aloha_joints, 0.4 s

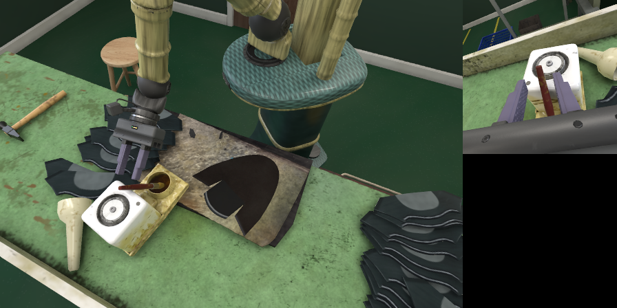R joints -28 42 -13 130 -41 -59 -157, 532 266 201, 53 69 -49, 74 -66 -13, 38. Torso joints 686. Camera 406 645 758, -19 -52 -84, -94 34 0
[-0.494, 0.735, -0.231, 2.261, -0.715, -1.022, -2.742, 0.34, 0.686]

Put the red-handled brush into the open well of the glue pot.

[-0.431, 0.539, -0.283, 2.432, -0.855, -1.023, -2.725, 0.82, 0.686]
